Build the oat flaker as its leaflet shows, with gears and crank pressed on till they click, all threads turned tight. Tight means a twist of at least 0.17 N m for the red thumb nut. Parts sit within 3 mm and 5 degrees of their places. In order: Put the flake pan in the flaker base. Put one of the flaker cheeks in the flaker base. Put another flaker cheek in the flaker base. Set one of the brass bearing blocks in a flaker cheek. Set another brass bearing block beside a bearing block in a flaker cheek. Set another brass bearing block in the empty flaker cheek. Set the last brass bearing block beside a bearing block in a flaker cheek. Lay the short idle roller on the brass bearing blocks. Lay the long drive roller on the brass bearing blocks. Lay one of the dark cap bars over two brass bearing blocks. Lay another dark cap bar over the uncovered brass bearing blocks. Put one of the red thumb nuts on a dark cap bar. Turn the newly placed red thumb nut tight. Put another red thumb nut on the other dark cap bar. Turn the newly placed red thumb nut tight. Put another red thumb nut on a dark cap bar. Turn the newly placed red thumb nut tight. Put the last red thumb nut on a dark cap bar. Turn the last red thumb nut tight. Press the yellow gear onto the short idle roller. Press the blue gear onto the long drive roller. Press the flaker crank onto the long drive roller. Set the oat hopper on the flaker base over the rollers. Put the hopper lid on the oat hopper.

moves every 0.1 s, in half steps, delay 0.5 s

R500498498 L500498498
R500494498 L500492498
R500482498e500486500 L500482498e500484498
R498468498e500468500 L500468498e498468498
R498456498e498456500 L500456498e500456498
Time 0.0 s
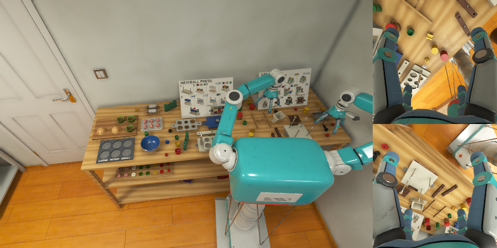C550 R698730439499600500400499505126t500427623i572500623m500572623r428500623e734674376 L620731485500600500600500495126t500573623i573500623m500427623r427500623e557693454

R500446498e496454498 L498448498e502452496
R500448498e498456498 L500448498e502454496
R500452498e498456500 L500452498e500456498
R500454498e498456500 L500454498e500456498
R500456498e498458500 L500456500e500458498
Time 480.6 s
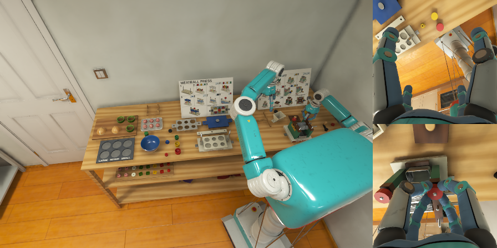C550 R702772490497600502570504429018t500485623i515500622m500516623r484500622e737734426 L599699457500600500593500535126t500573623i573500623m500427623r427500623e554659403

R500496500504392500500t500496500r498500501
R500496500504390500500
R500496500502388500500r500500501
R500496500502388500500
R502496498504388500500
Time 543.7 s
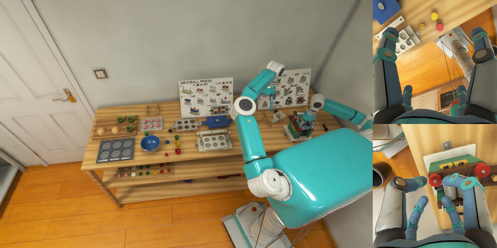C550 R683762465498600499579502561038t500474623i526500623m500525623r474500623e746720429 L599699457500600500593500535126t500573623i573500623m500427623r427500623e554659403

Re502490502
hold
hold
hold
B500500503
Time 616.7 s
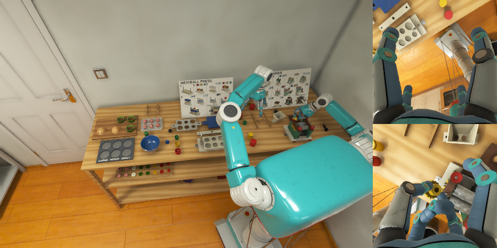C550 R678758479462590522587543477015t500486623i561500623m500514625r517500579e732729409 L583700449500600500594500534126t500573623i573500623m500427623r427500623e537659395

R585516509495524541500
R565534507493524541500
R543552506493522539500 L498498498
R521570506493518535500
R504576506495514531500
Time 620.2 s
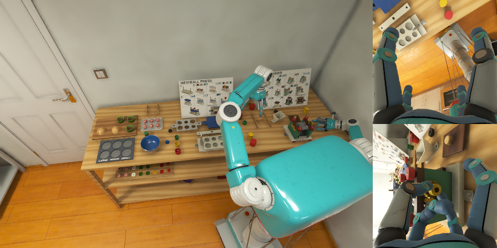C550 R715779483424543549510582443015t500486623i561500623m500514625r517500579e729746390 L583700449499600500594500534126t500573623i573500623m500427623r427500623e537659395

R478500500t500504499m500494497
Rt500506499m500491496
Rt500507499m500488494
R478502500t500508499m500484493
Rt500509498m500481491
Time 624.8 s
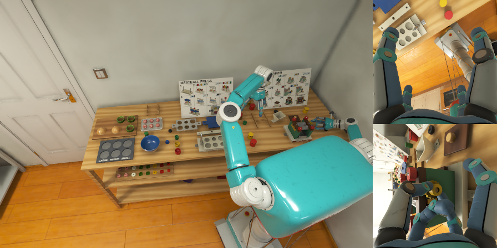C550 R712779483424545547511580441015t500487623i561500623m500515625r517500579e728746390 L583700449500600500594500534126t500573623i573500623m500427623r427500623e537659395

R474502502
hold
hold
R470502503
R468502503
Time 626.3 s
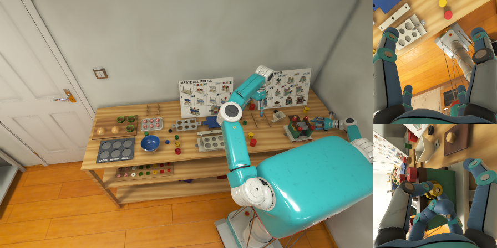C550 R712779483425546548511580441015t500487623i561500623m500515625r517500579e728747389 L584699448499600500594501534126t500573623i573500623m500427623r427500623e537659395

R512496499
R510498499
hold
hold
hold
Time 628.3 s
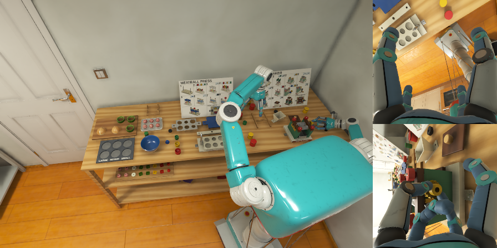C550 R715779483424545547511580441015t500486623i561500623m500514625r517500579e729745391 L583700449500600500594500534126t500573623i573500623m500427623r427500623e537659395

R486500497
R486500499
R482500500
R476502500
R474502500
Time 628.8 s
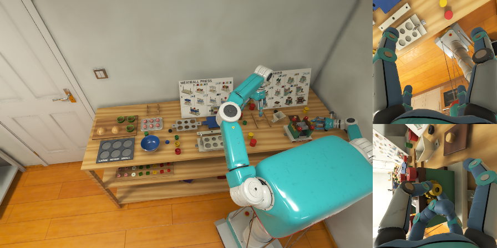C550 R713779483424545547511580441015t500486623i561500623m500514625r517500579e728746391 L583700449500600500594500534126t500573623i573500623m500427623r427500623e537659395

R470502501
hold
hold
hold
R466504501
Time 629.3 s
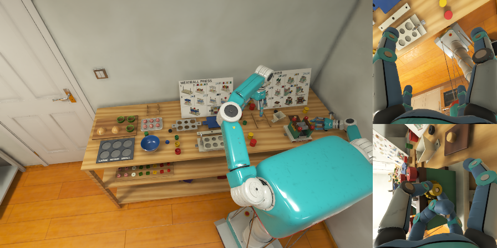C550 R712779483424545548510580441015t500486623i561500623m500514625r517500579e728747389 L584699448499600500594501534126t500573623i573500623m500427623r427500623e537659395

R464504501
hold
R464504503
hold
hold
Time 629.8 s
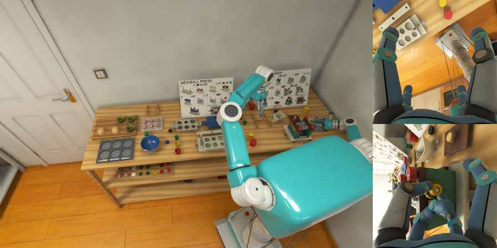C550 R712779483425545548510580441015t500486623i561500623m500514625r517500579e728747389 L584699448499600500594501534126t500573623i573500623m500427623r427500623e537659395

R472504502
R480502502
R488500501
R496498498
R502498498
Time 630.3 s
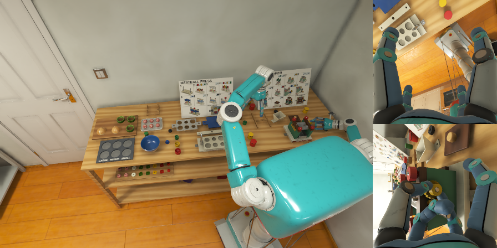C550 R711779483425545548510581442015t500486623i561500623m500514624r517500579e728747389 L584699448499600500594501534126t500573623i573500623m500427623r427500623e537659395

R508498499
R512498499
R512496499
hold
hold
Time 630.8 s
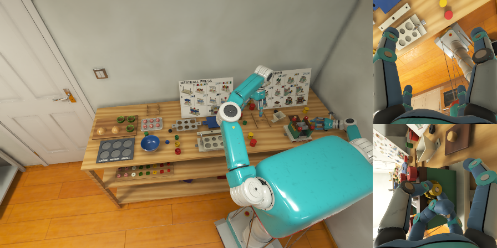C550 R712779483424544547510580441015t500486623i561500623m500514625r517500579e728747390 L583700449499600500594500534126t500573623i573500623m500427623r427500623e537659395

R504498500
R502498498
R498498498
hold
R496498498
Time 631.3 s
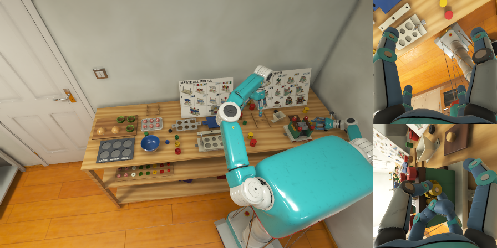C550 R713779483423544547511580441015t500486623i561500623m500514625r517500579e728746391 L583700449500600500594500534126t500573623i573500623m500427623r427500623e537659395

hold
hold
hold
Rt500487499m500511500
Rt500482498m500510499
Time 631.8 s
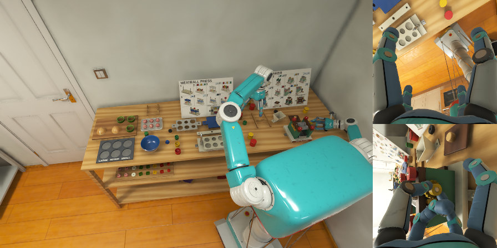C550 R713779483424544547510580441015t500486623i561500623m500514625r517500579e728746390 L583700449499600500594500534126t500573623i573500623m500427623r427500623e537659395

Rt500484497m500510499
Rt500492500m500509500
Rt500503502m500503500
Rt500506503m500501500
Rm500498499
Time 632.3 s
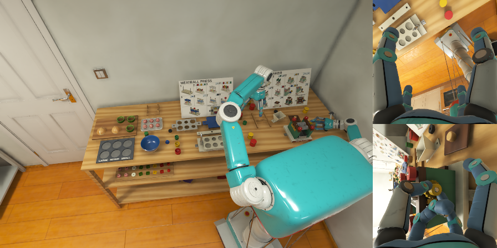C550 R712779483424544547510580441019t500483622i561500623m500515624r517500579e728746390 L583700449500600500594500534126t500573623i573500623m500427623r427500623e537659395

Rt500504500
hold
hold
R506496500
R512496499
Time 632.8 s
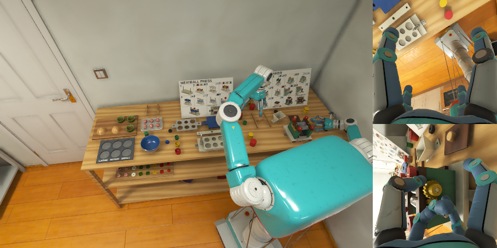C550 R712779483424544547510580441037t500474623i561500623m500525624r517500579e728746390 L583700449500600500594500534126t500573623i573500623m500427623r427500623e537659395

R520498500
R526498502
R528496502
R528496502
R522498500
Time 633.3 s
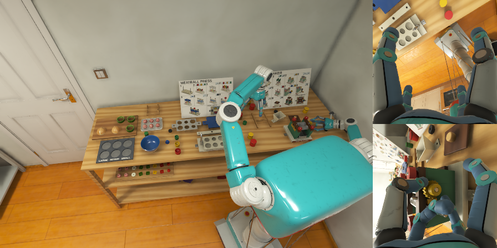C550 R713779483424544547510580441033t500477623i561500623m500523623r517500579e728746390 L583700449500600500594500534126t500573623i573500623m500427623r427500623e537659395

R514496501
R506496500
hold
hold
R502488500498500498500
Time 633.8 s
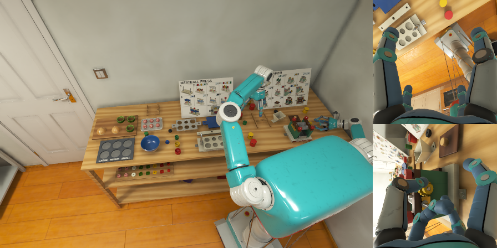C550 R720779484424544547510580441033t500477623i561500623m500523623r517500579e730743394 L583700449500600500594500534126t500573623i573500623m500427623r427500623e537659395

R502474500498500494500
R502454500497498486500
R500436500492496479500
R500416500489496469500
R500406500487494463500
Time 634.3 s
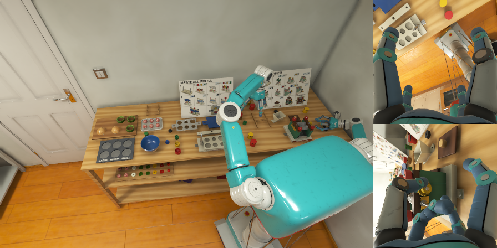C550 R721779484424545547511580441033t500477623i561500623m500523623r517500579e730742395 L583700449500600500594500534126t500573623i573500623m500427623r427500623e537659395

R498402500485494461500
R494404502483494461500
R483414509483492461500
R469432517483490461500
R450456526483490461500
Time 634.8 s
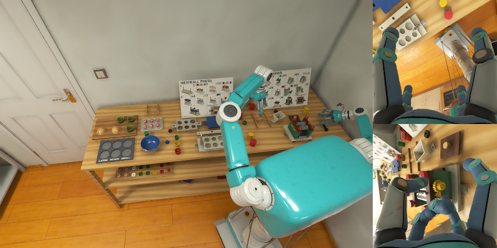C550 R721763484433562541528572436033t500477623i561500623m500523623r517500579e737736392 L583700449499600500594500534126t500573623i573500623m500427623r427500623e537659395

R433474534483492461500
R421486539481492461500
R417492539481490463500
R419496537483490465500
R429496534485492469500
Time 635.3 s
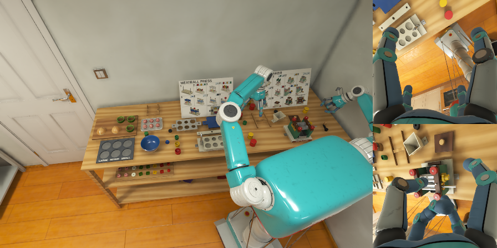C550 R717743486459588524555545429033t500477623i561500623m500523623r517500579e744717401 L583700449499600500594500534126t500573623i573500623m500427623r427500623e537659395

R448494524488494479500
R467494513493496487500
R484496503497498492500
hold
hold
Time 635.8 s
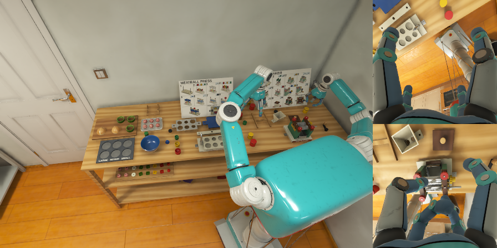C550 R696741496491599505571510430033t500477623i561500623m500523623r517500579e728708426 L583700449499600500594500534126t500573623i573500623m500427623r427500623e537659395

hold
B500500501
B501500506
B501500513
R500498500 B501500522
R498496498 L500496496 B502501529
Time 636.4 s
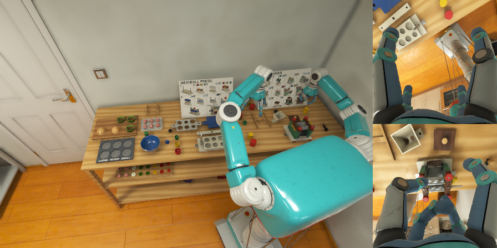C550 R690741499501600500573499431033t500477623i561500623m500523623r517500579e717706434 L583700449500600500594500534126t500573623i573500623m500427623r427500623e537659395

B503502534
B503503538
B504505543
L498498500 B505506549
R496498500 B505508552
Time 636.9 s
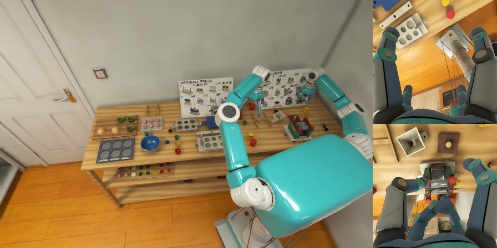C550 R685741502500600500575500434033t500477623i561500623m500523623r517500579e714706438 L579700448499600500593500537126t500573623i573500623m500427623r427500623e536659393

B505510555
B506512559
L500498498 B507514563
R498498501500498500500 B508516566
B508518569
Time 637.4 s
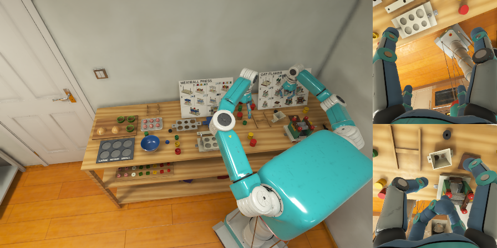C550 R658741514500600500585500447033t500477623i561500623m500523623r517500579e696706456 L562699443499600500585500552126t500573623i573500623m500427623r427500623e528659382

R498498499 L498498499 B509521569
B509524566
B509526561
B509529560
B509532561
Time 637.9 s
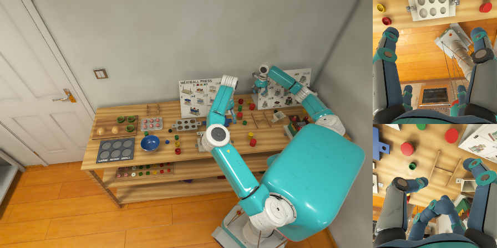C550 R612741524500600500596500471033t500477623i561500623m500523623r517500579e664706477 L538699430499600500569500572126t500573623i573500623m500427623r427500623e520659362

B508535560
B508537560
B507540558
B507543556
B506546553
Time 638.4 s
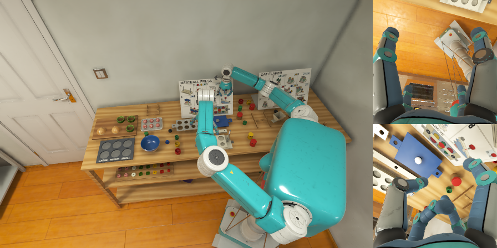C550 R551741519500600500600500503033t500477623i561500623m500523623r517500579e615706491 L511699407500600500543500590126t500573623i573500623m500427623r427500623e516659337

B506549551
R502498499 B505551547
B504554543
B504557538
B503559533
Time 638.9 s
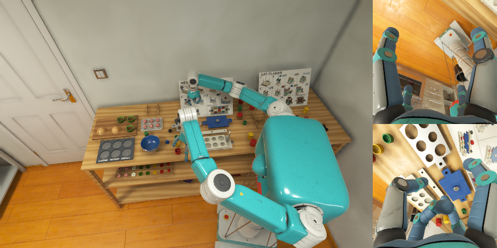C550 R497741498500600500594500533033t500477623i561500623m500523623r517500579e567706491 L492699379500600500514500599126t500573623i573500623m500427623r427500623e518659314

B502561528
B502563522
R504496501 B502565517
B503567511
R507496507498502500500 B503567518
